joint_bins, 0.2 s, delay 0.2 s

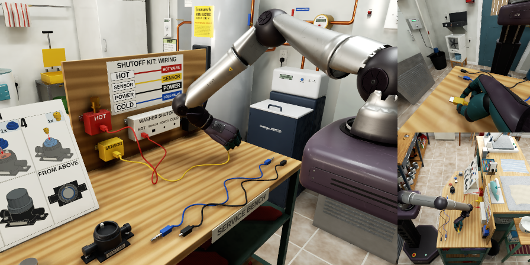R joints 20 77 36 71 115 -98 41, 511 -145 55, 7 -64 -77, -99 -11 0, 4, tips 15 33 124, 16 59 126, 6 44 69, -10 40 61, -21 40 55. Torso joints 823. Base. Camera -41 624 467, 64 -68 -37, -72 -69 2

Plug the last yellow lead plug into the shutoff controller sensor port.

121 121 132 143 111 134 119 0 128 128 128 128 128 128 128 128 126 128 129 127 128 129 127 128 128 128 128
